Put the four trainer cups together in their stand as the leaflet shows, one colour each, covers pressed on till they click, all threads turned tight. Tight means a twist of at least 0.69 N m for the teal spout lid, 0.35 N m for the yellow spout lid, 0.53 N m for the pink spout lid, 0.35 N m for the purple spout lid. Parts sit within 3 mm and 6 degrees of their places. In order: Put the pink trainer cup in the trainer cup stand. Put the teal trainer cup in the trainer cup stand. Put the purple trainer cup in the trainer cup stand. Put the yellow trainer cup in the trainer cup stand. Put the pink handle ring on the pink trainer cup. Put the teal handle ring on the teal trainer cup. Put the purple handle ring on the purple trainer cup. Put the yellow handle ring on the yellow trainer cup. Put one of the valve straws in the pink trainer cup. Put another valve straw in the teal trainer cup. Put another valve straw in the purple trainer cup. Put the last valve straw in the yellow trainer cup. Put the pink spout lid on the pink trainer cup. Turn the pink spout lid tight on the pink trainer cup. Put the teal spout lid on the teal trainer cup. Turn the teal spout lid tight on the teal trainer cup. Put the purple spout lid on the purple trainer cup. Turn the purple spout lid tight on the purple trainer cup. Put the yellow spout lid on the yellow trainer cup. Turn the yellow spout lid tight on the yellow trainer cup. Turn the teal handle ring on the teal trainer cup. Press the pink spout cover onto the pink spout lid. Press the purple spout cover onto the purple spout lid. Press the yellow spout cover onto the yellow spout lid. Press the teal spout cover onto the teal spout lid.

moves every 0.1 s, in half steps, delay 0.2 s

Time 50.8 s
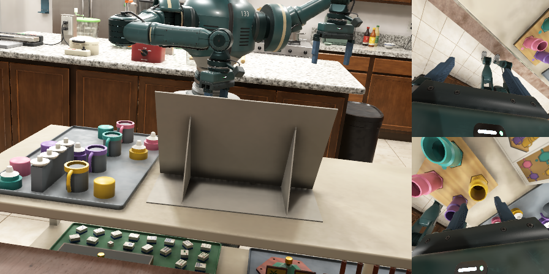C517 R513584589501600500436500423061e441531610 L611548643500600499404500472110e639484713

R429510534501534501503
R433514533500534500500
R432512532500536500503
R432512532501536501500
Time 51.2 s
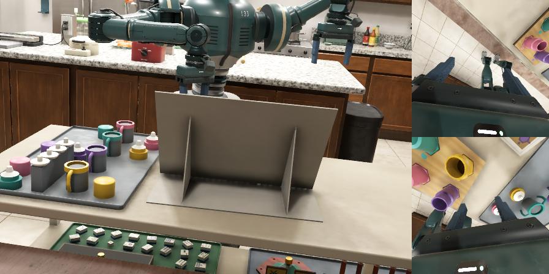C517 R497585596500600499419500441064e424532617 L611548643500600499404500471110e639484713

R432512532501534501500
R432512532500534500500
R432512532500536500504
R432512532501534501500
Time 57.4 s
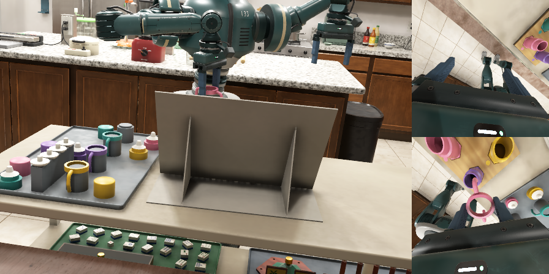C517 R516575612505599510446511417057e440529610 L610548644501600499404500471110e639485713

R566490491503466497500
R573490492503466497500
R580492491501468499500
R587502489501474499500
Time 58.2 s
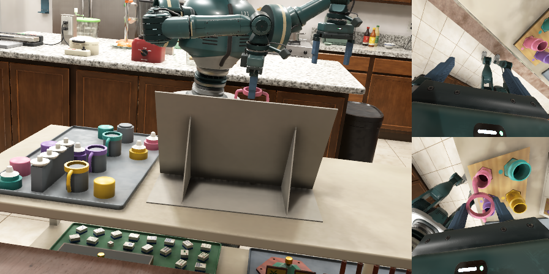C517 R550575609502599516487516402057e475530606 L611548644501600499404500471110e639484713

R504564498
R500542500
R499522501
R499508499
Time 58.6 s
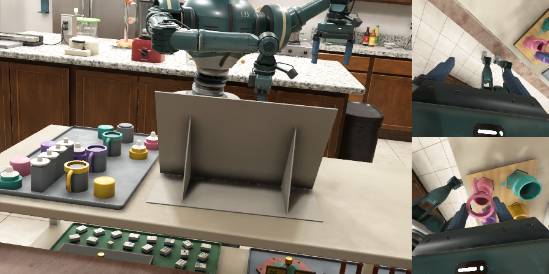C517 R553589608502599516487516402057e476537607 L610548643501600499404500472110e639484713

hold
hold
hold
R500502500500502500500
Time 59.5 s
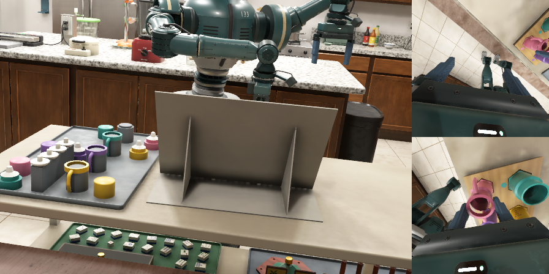C517 R553593608502599516485516402057e477538607 L610548643500600499404500471110e639484713

R499506504
R500504503
R501506501497500500500
R501508501492500500500
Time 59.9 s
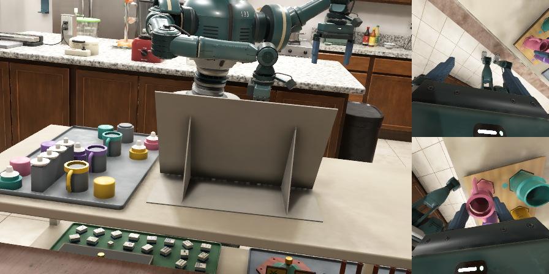C517 R553594609502599516485516402057e477539607 L610548643500600499404500471110e639484713

R500508500487500502500
R499508499484500502500
R500508497484500502500
R500510497487500502500
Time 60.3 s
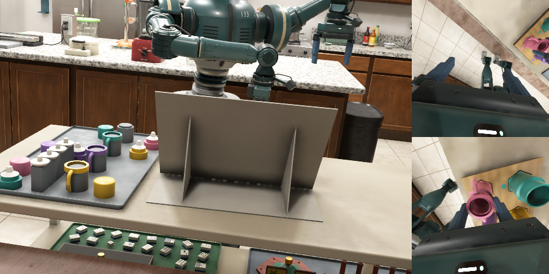C517 R553596609501600507485507401057e477538607 L610548643500600499404500471110e639484713

R500510500490500502500
R500510500
R500510500
R499512501
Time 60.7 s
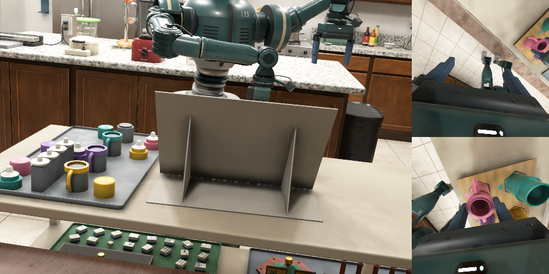C517 R553598608500600500485500401057e478538607 L610548644500600499404500472110e639484713

R500510500
R500510500
R500508500500500500514
hold
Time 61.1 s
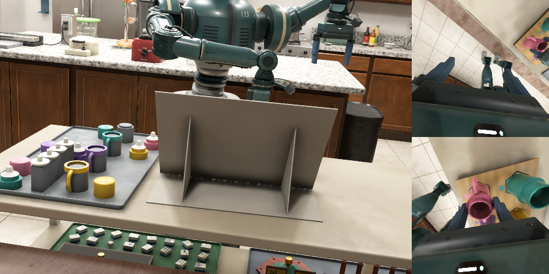C517 R553601609500600500485500401057e478539608 L610548644500600499404500472110e639484713

hold
hold
hold
hold
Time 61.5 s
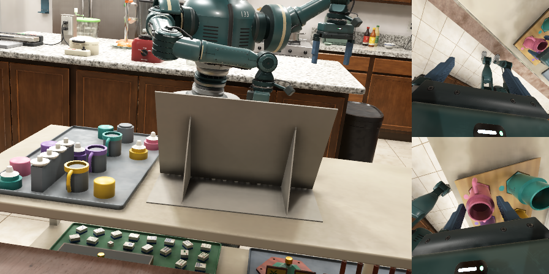C517 R553601608500600500485500401071e478539608 L610548644500600499404500472110e639484713

R500472500
R500442500
R490424499
R476422496500496500500
R447442489500490500500
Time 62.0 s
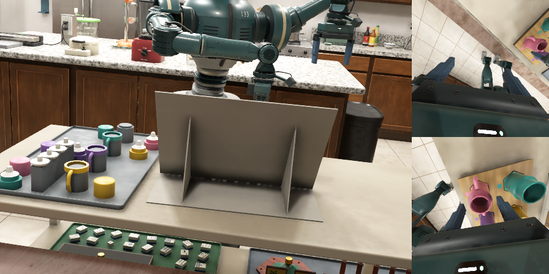C517 R552591608500600500485500401071e477534607 L611548644500600499404500471110e639484713

R423470485501482501500
R415492482501472501500
R419504484501466501500
R425510486501464501500
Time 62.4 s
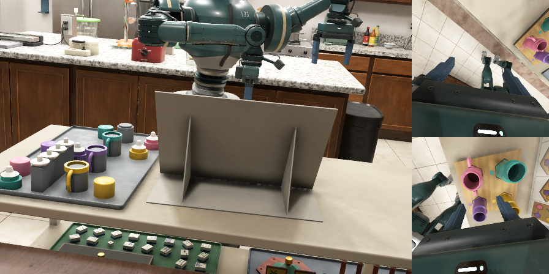C517 R537582605500600500499500400071e462530606 L610548643500600499404500472110e639484713

R429510488501464501503
R430510486500466500500
R430508486500466500500
R430508486501464501500
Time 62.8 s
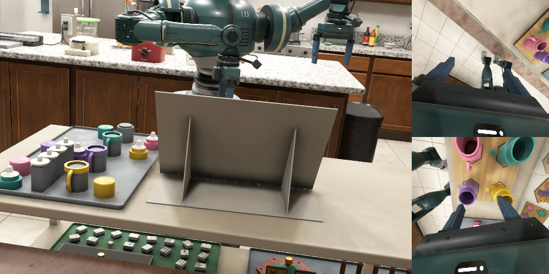C517 R521584602500600500526500404074e445531608 L610548643500600499404500471110e639484713

R430510486501464501500
R430510486500464500500
R430508486500464500500
R430508486501464501500e443494531
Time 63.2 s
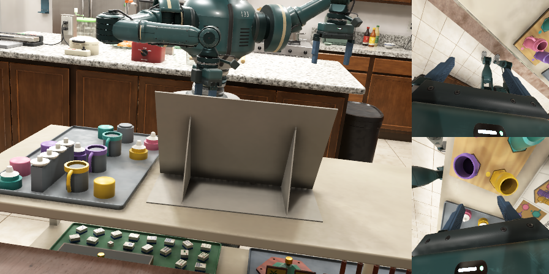C517 R505586599500600500552500414074e431532614 L610548643500600499404500471110e639484713

R430508486501466501500e447492533
R430508486500466500500
R430510486500464500500
R430510486500464500500
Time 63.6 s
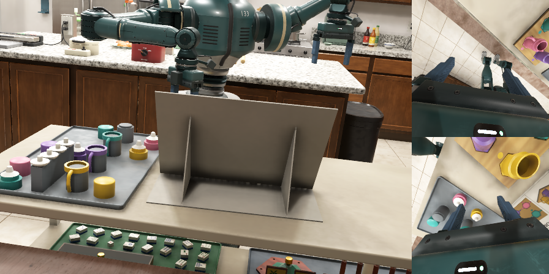C517 R489588596500600500573500431074e418531621 L610548644500600499404500471110e639484713

R430508486501464501500
R429508488501464501500
R429510488500464500503
R426510485500464500500
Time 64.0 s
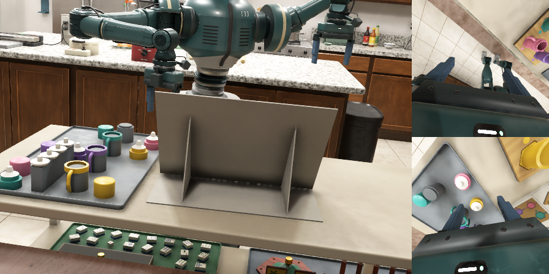C517 R474590593500600501589500454074e408531630 L610548643500600499404500471110e639484713

R422510484500466500500
R412510483500470500500
R406512483500476500500
R423514485499486501500
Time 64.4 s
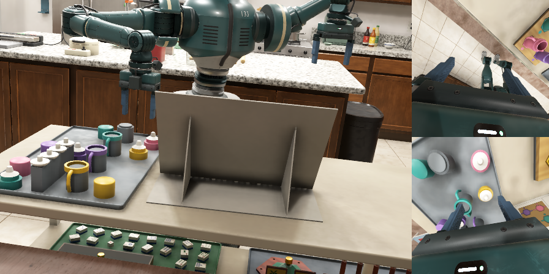C517 R456593589500600500598500478077e400531640 L610548643500600499404500471110e639484713

R445514489500494503500
R472514495
R493514499500500500500
R500508500
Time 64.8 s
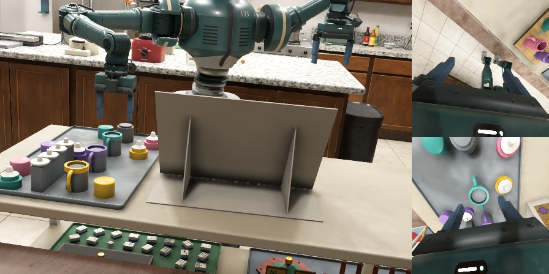C517 R443596587500600500599500485077e397531646 L610548643500600499404500471110e639484713

hold
hold
R499520499
R499542499500498500500
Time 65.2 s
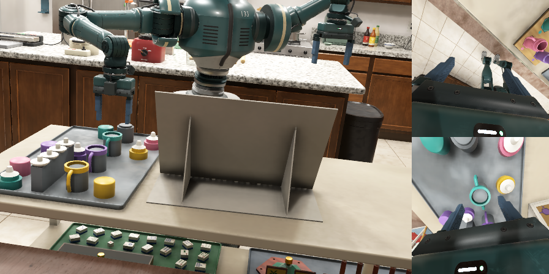C517 R443597587500600500599500485077e397531646 L610548643500600499404500471110e639484713

R499552499
R499552499500498500500
R499542501500498500500
R499526501
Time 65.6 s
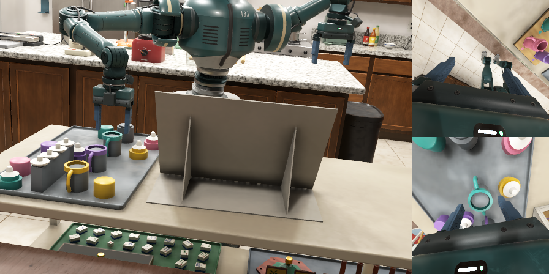C517 R443607587500600501599500486077e398533644 L610548643500600499404500472110e639484713

R500512500
hold
hold
R500500500500500500460
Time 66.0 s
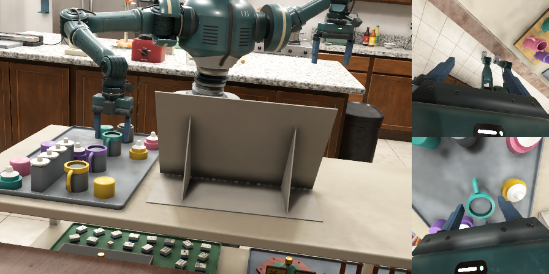C517 R442611587500600500599500487077e399534644 L610548643500600499404500472110e639484713

R500500500500500500460
R500500500500500500460
R500498500500500500460
R500500500500500500460
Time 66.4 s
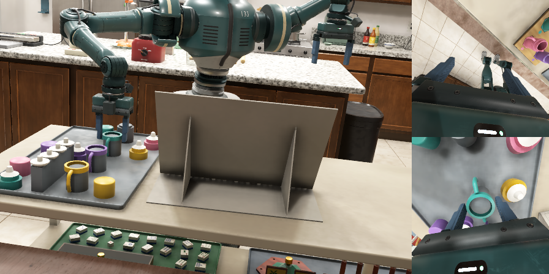C517 R442611587500600500599500487058e399534644 L610548643500600499404500472110e639484713

R500500500500500500490
R500500500500500500490
R500500500500500500490
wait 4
R500476500
R500448500
R503422500
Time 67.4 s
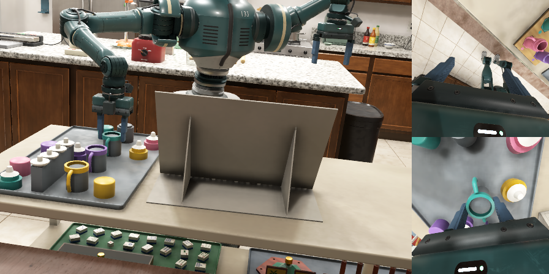C517 R442609587500600500599500487057e398533644 L610548643500600499404500471110e639484713

R506408500
R523410499500504500500e500480494
R545422499500510500500
R569444497500518497500
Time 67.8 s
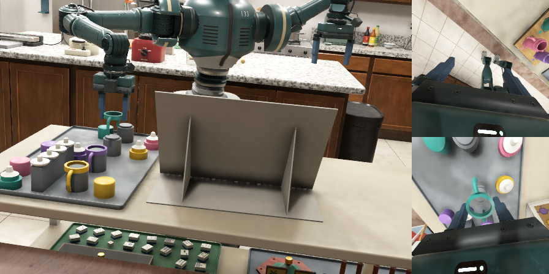C517 R445590587500600500599500485057e397530645 L610548644501600499404500472110e639484713

R583468496500528497500
R581482496500534497500
R572488497498534496500
R568492498498534496500e530494462
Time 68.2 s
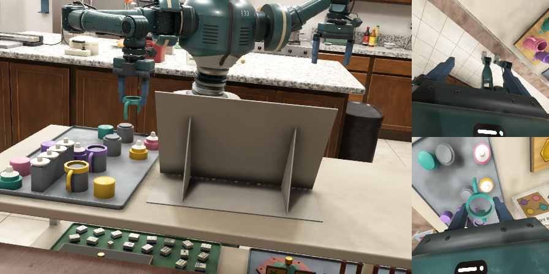C517 R461581586502600500594498466057e404529636 L611548643501600499404500471110e639484713

R569492497497536497500
R569490497497536497500
R568490498498534496500
R566492497498534496500
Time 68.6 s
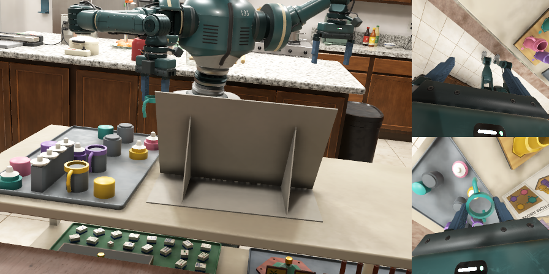C517 R477579586503600497582496442057e411528627 L610548643501600499404500471110e639484713

R566492497496536496500
R566492497494536497500
R568490495497534497500e549490466 Le499500501
R568490495497534497500
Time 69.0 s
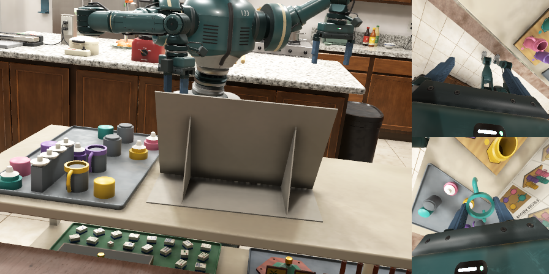C517 R492577585505600494563492423057e421528620 L610548643501600499404500472110e639484713

R566490497497536497500
R566492497496536499500
R566490497496534499500
R566490497496534499500
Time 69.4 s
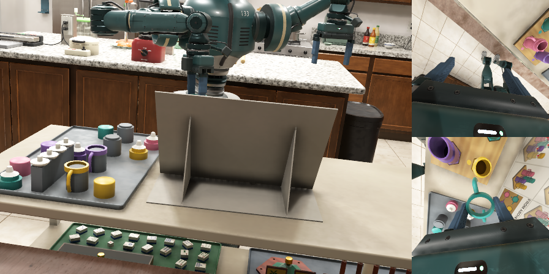C517 R507575584504600491540490409057e433526613 L610548644501600499404500471110e639484713

R566490497496534499500
R566492497496534499500
R566492497496536499500
R574490498496536499500
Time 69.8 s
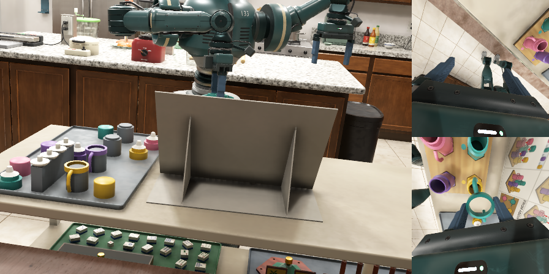C517 R522573584501599488514488402057e448525608 L610548643501600499404500471110e639484713

R582490498496532499500
R588500498497526500500
R586516496497518500500
R564546497
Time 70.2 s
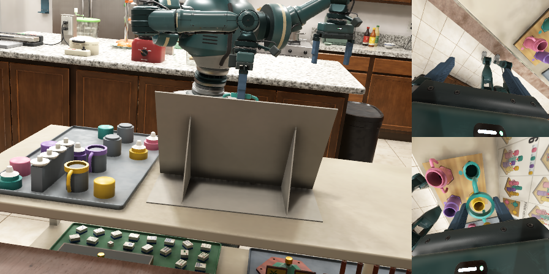C517 R539572583498599486490486402057e467523606 L610548644501600499404500471110e639484713

R537570499499502499500
R514574500
R503564500
R500542500
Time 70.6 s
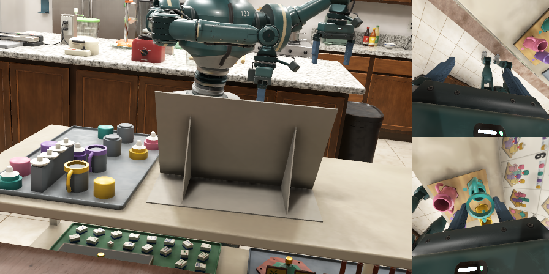C517 R549585583497599485486485402057e477530607 L610548643501600499404500472110e639484713

R500522500
R500508500
hold
R500500500
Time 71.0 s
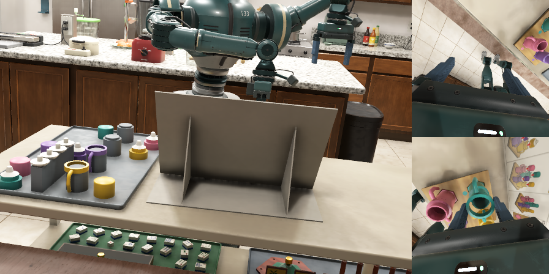C517 R549591583498599485486485402057e477533607 L610548643500600499404500472110e639484713

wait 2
R499502499
R500506497
R500508497
R501506499
R501506499
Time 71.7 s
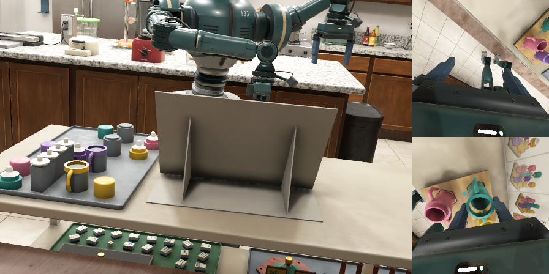C517 R549592582498599485486485402057e477533607 L610548643500600499404500471110e639484713

R500508500
R499508499
R498508496
R498506496
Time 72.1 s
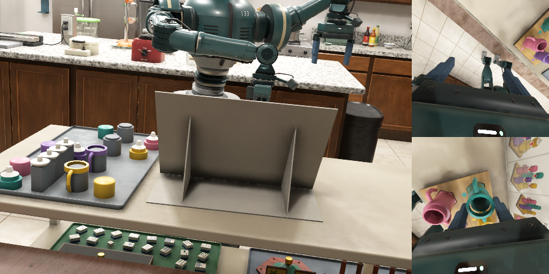C517 R549594582498599485486485402057e477534607 L610548643500600499404500471110e639484713

R500506497
R500508497503500500500
R500508500510500498500
R500508503514500497500
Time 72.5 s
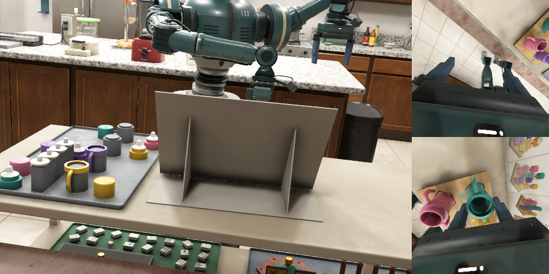C517 R549595581498599486486485402057e477535607 L610548644500600499404500472110e639484713

R500510503516500498500
R501510501516498498500
R501510501513500498500
R500510500
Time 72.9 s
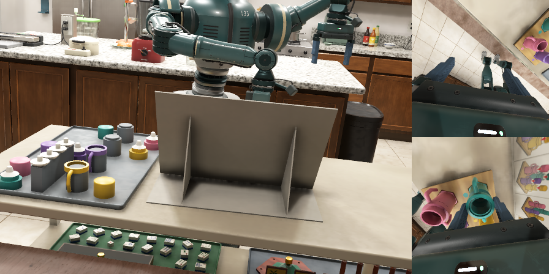C517 R549597582500600497486497401057e478537607 L610548643500600499404500472110e639484713

R500510500
R500510500
R500510500
R500510500
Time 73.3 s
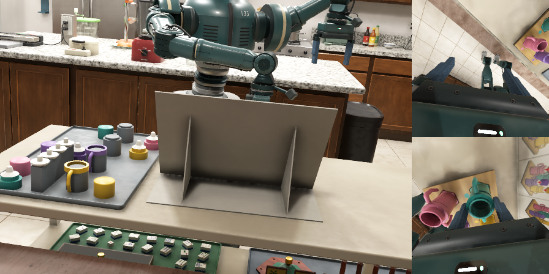C517 R549600582500600500486500401057e479538608 L610548644500600499404500472110e639484713

R500510500500500500514
hold
hold
hold
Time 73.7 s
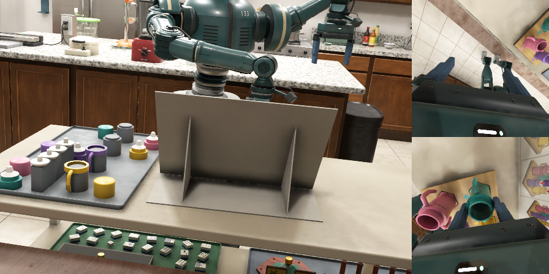C517 R549601582500600500486500401065e479539608 L610548643500600499404500471110e639484713

hold
hold
R500472500
R497444500
R489424497
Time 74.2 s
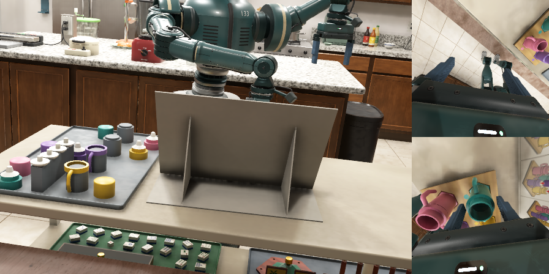C517 R549599582500600500486500401071e479538608 L610548643500600499404500471110e639484713

R477420495500502500500
R450440486500510500500
R423468479500518500500
R413490478501528501500
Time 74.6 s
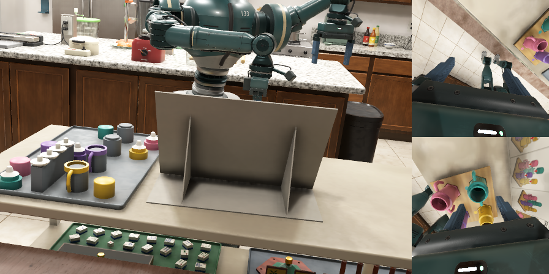C517 R543584580500600499483499402071e472531606 L611548644500600499404500471110e639484713

R417502480501534501500
R423508479500536500500
R427508481500536500503
R429506482500536500500
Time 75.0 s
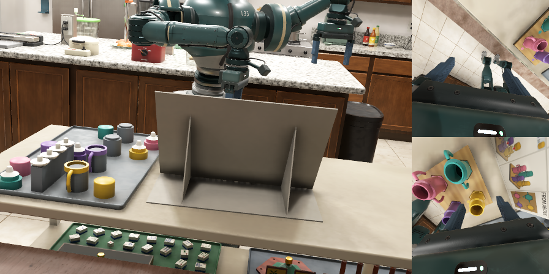C517 R525583575500600499460499409071e456531606 L610548643500600499404500471110e639484713

R427506484500534500500
R427508481500536500500e447494513
R429508482500536500500e451498514
R429506482500536500500e451504517
